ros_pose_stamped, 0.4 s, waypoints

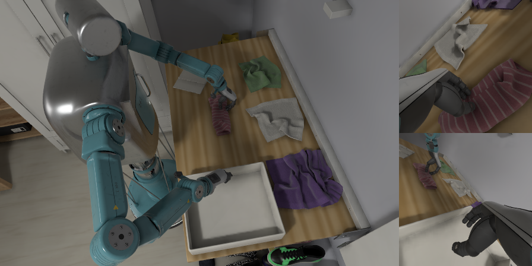R 340 -318 936, 1 10 -99, 91 42 5, 50, tips 15 14 124, 21 79 125, 4 80 125. L 471 130 808, -33 -1 -94, -94 11 32, 17, tips 15 -31 124, 21 -63 125, 4 -63 125. Base. Camera 305 -713 1915, 1 55 -84, 98 -18 -11
right_pose: {position: {x: 0.3401, y: -0.3179, z: 0.9364}, orientation: {x: -0.537, y: -0.842, z: -0.045, w: 0.023}}
right_gripper: {position: 0.0503}
right_thumb: {thumb_x: 0.0150, thumb_y: 0.0141, thumb_z: 0.1238}
right_index: {index_x: 0.0210, index_y: 0.0792, index_z: 0.1251}
right_middle: {middle_x: 0.0037, middle_y: 0.0797, middle_z: 0.1251}
left_pose: {position: {x: 0.4710, y: 0.1295, z: 0.8082}, orientation: {x: 0.659, y: -0.733, z: -0.106, w: 0.128}}
left_gripper: {position: 0.0173}
left_thumb: {thumb_x: 0.0149, thumb_y: -0.0306, thumb_z: 0.1243}
left_index: {index_x: 0.0209, index_y: -0.0629, index_z: 0.1253}
left_middle: {middle_x: 0.0043, middle_y: -0.0630, middle_z: 0.1255}
base: {forward: 0.0000, left: 0.0000, turn_left: 0.000}

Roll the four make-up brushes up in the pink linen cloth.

right_pose: {position: {x: 0.3396, y: -0.3178, z: 0.9370}, orientation: {x: -0.537, y: -0.842, z: -0.045, w: 0.023}}
right_gripper: {position: 0.0507}
right_thumb: {thumb_x: 0.0152, thumb_y: 0.0139, thumb_z: 0.1238}
right_index: {index_x: 0.0210, index_y: 0.0798, index_z: 0.1251}
right_middle: {middle_x: 0.0038, middle_y: 0.0798, middle_z: 0.1251}
left_pose: {position: {x: 0.4741, y: 0.1288, z: 0.8069}, orientation: {x: 0.660, y: -0.735, z: -0.099, w: 0.124}}
left_gripper: {position: 0.0073}
left_thumb: {thumb_x: 0.0160, thumb_y: -0.0401, thumb_z: 0.1223}
left_index: {index_x: 0.0209, index_y: -0.0563, index_z: 0.1243}
left_middle: {middle_x: 0.0043, middle_y: -0.0593, middle_z: 0.1245}
base: {forward: 0.0001, left: 0.0001, turn_left: 0.000}
